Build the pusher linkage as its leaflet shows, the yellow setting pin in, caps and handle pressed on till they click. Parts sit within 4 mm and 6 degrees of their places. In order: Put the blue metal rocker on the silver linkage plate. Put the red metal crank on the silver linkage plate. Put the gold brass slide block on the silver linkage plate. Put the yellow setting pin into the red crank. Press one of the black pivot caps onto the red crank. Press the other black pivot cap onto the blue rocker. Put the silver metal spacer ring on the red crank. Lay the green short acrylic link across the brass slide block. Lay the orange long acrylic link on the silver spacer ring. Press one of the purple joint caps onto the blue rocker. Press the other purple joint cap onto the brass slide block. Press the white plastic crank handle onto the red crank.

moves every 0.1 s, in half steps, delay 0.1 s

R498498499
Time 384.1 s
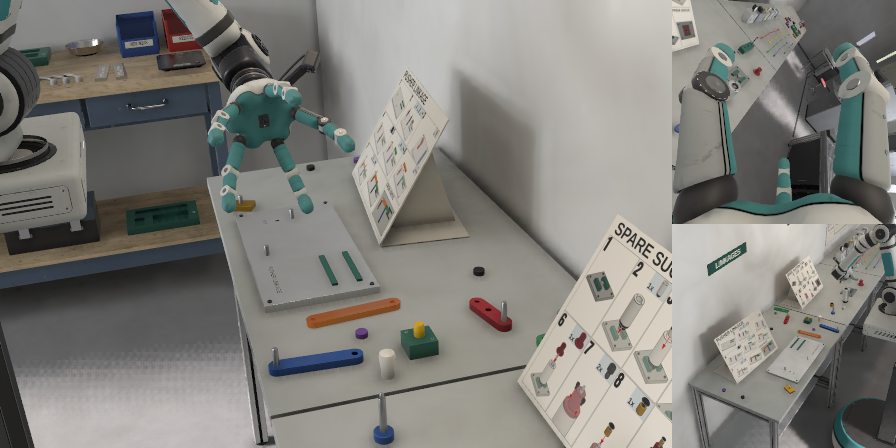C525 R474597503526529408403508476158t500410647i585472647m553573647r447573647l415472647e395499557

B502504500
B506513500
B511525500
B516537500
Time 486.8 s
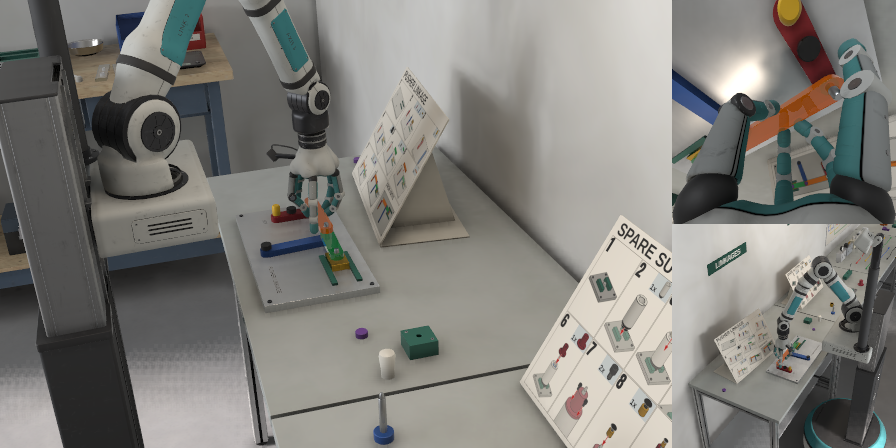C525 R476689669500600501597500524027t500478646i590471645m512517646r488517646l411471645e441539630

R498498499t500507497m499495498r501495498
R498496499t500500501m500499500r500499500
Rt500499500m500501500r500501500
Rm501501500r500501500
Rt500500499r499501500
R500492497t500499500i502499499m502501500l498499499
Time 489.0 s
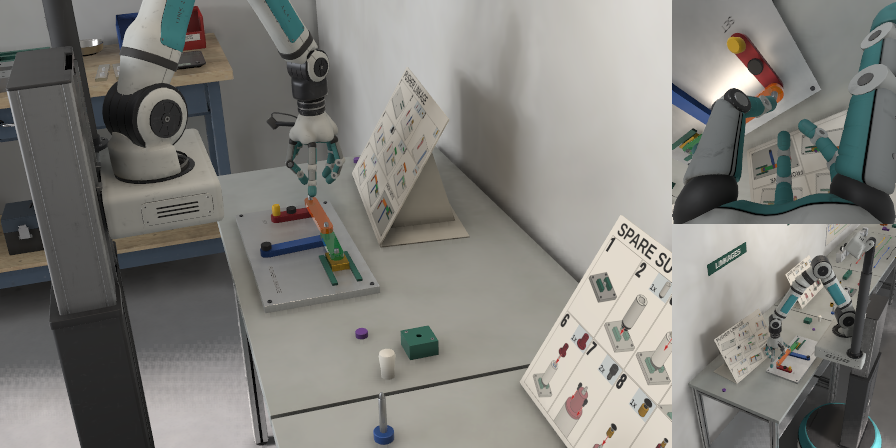C525 R476677692500600500597500524040t500472647i612464630m516522646r484522646l391465632e434533647

hold
hold
hold
hold
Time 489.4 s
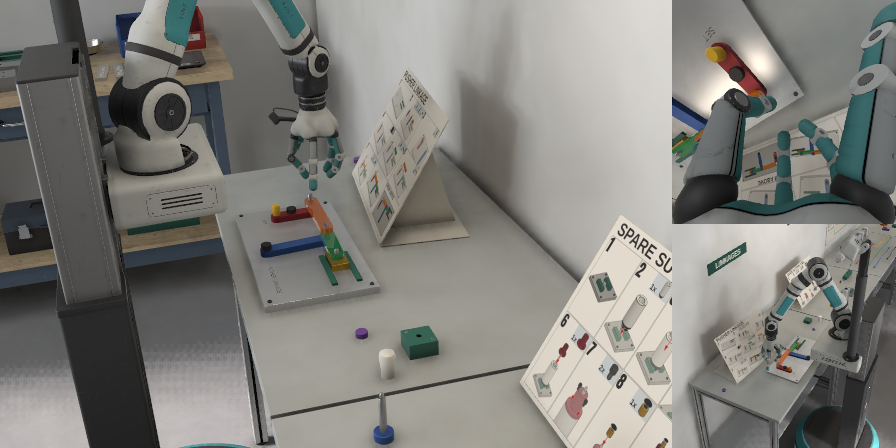C525 R476677694500600501597500524040t500472647i612464630m516522646r484522646l391465632e434533648

hold
hold
hold
hold
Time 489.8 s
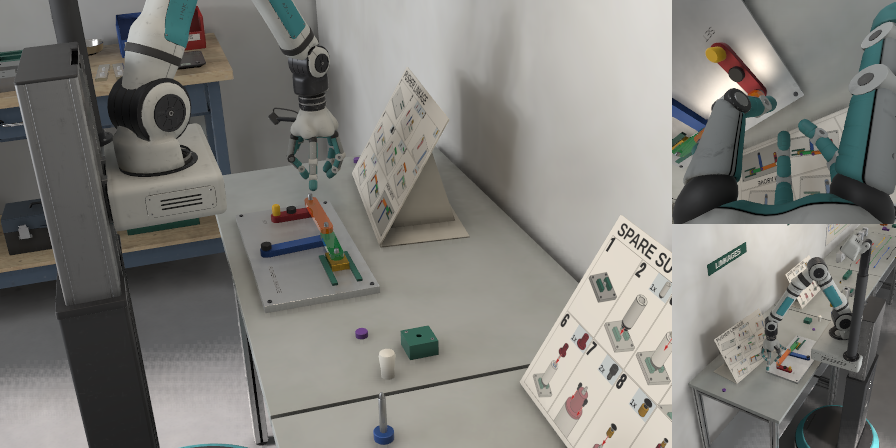C525 R476677695500600501597500524040t500472647i612464630m516522646r484522646l391465632e435533648

R499488510500492500500
R499480526500482500500
R496484541500472500500
R495494554500466500500
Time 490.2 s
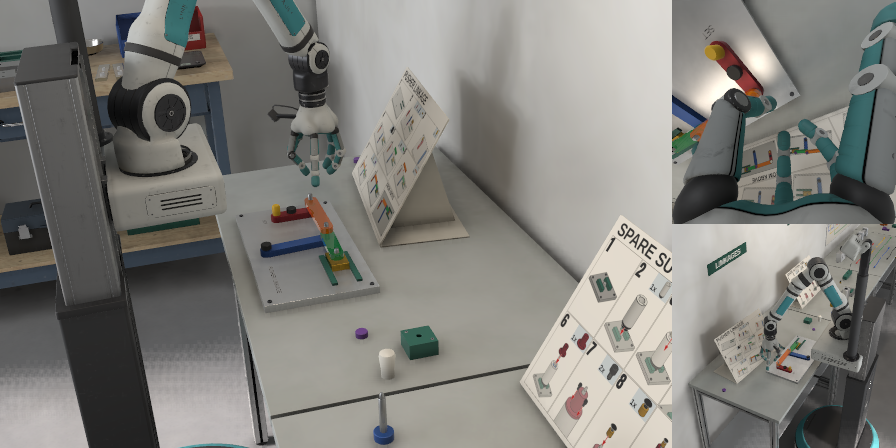C525 R476675699500600501595500533040t500472647i612464630m516522646r484522646l391465632e434533650

R496498563500462500500
R496498565500462500500
R496498568501462498500
R496498571503462500500t500502500i501500499m500499500r501499500
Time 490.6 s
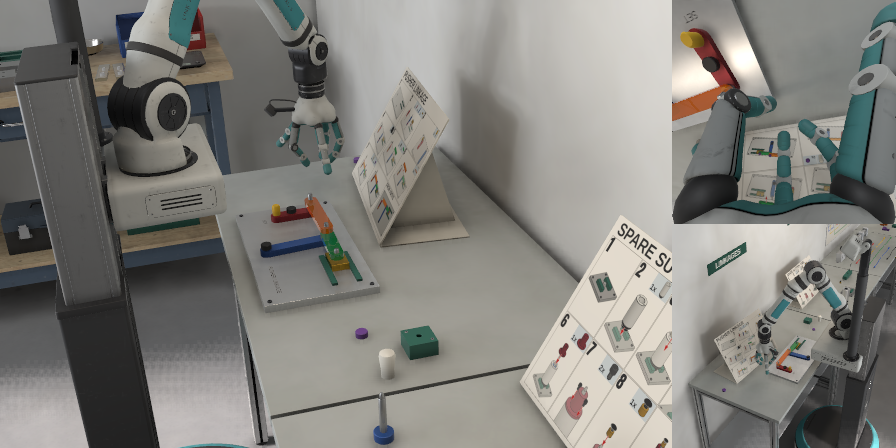C525 R475674712500600500582500557040t500472647i612464630m516522646r484522646l391465632e435537657

R495498575502462501500t500502500
R495496581500462500500t500506497i499500501m497496498r503496498l498499498
R496496590501462498500t500501500i502499498m499499500r501499500l497498497
R495496597501464498500t500504499i501500499m498498499r502498499l497499497
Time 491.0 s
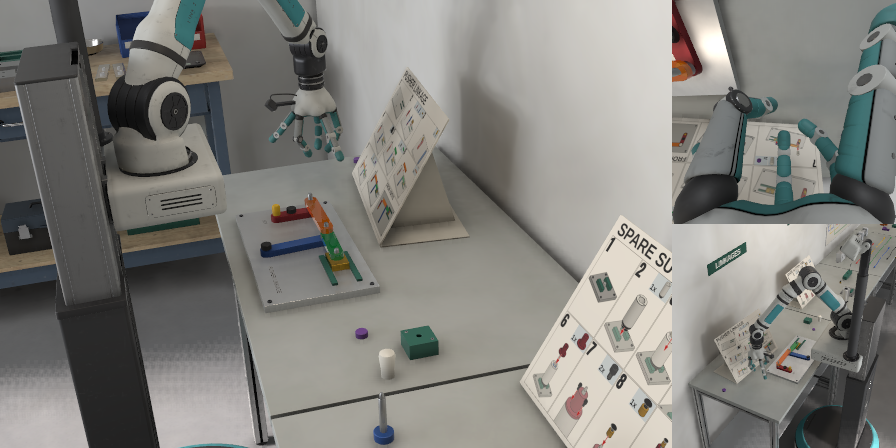C525 R475674730500600500562500578034t500476645i611464631m515520645r485520646l391465633e436543667

R495498602500464500500t500507498i498501501m497496498r503495498l501500500
R497498606502466501500t500499501i501500499m501501501r499501501l498499498
R501498608503470500500i504499496m501502502l496499496
R505496606503476500500i506498494r498503502l494498494
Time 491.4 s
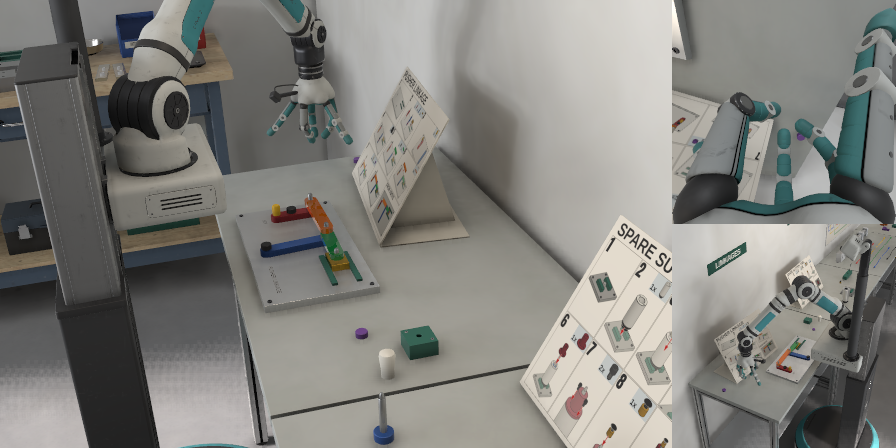C525 R474674753500600500540500592030t500478645i608465633m514519645r486519645l392465633e437555679

R518496601501480498500i504499496l496499496
R534498591501484498500t500499500i502499497
R564500554503490500500
R589506514503494500500i502499498
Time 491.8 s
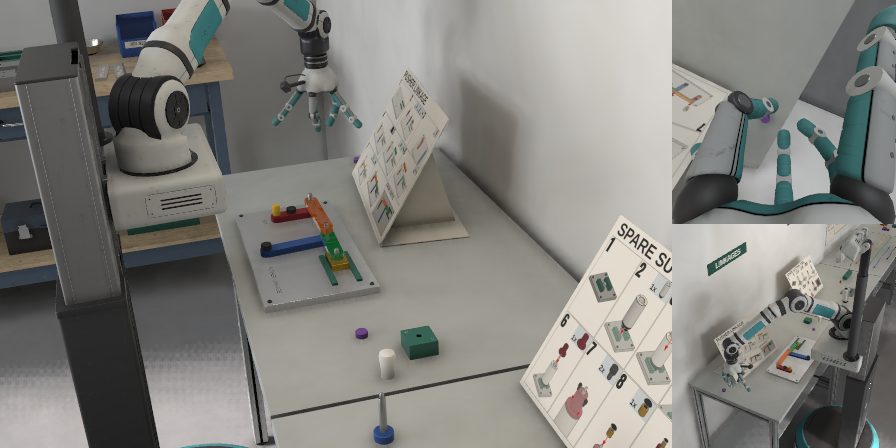C525 R480674774500600500526500596035t500475647i609465632m515521647r485521647l390464632e441572689

R590528486i502499498
R572556478
R543564484i504499496
R517556493
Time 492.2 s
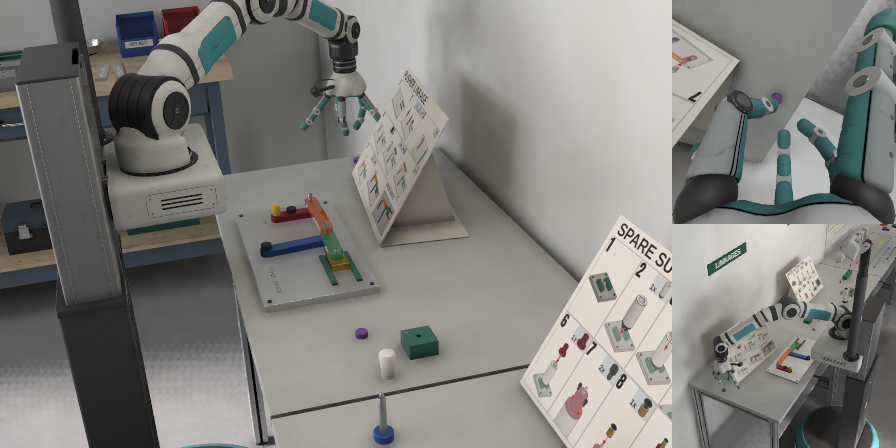C525 R497683772499600500525500597035t500475647i609465633m515521647r485521647l390464632e449583690

R503532497
hold
hold
hold
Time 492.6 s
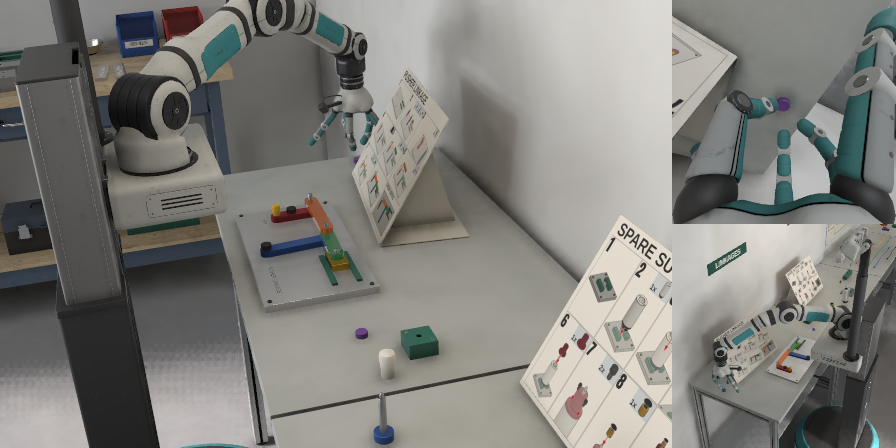C525 R498689772500600501525499597035t500475647i609465633m515521647r485521647l390464632e450585691

hold
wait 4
R500522497
R501546498499500502500t500502500m499498500r501498500l497499497
R501552498t500505500m497495500r503495500
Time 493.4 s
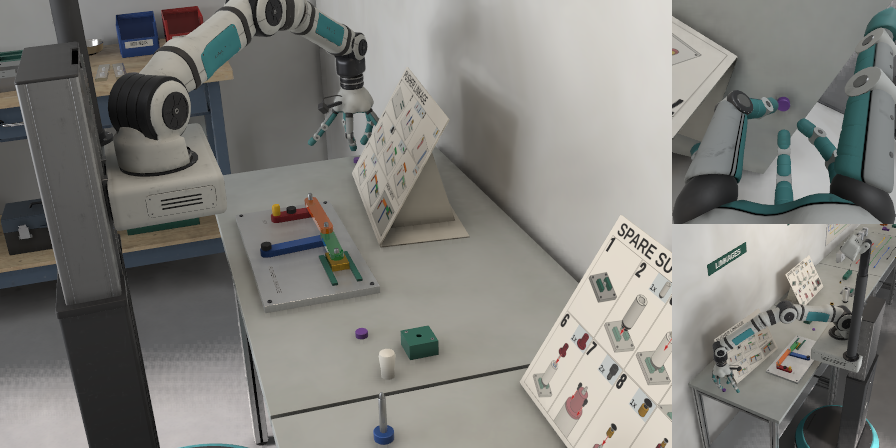C525 R498692772500600501525499597035t500475647i609465633m515521647r485521647l390464632e451589691

R501540498t500508500m495492500r505493500
R500520497t500505500m496495500r504495500
Rt500505500m496495499r504495499
R497500497t500501499m499499499r501499499
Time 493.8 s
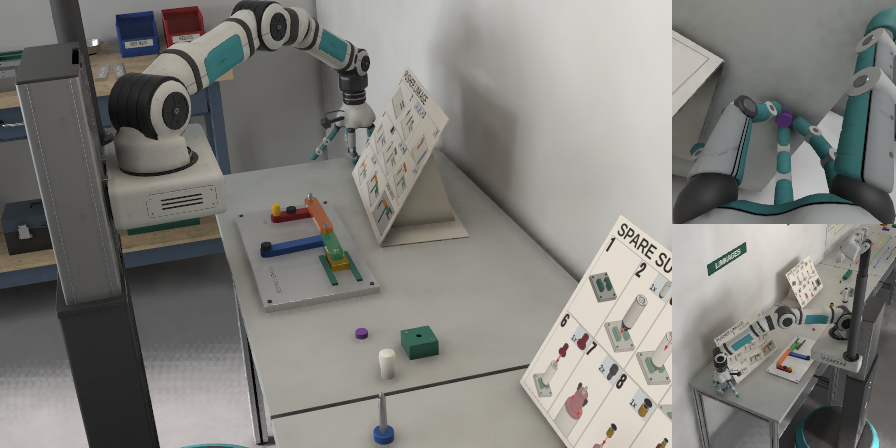C525 R499699772499600500525500597021t500481647i609465633m511515647r489515647l390464632e451593692

Rt500505497i503499497m497496497r503497497l499499499
Rt500508495i499500500m495494496r505494496l502500501
Rt500510494i496501503m495492495r506493495l505502504
R498494496t500510495i495502504m495493496r505493496l506502505
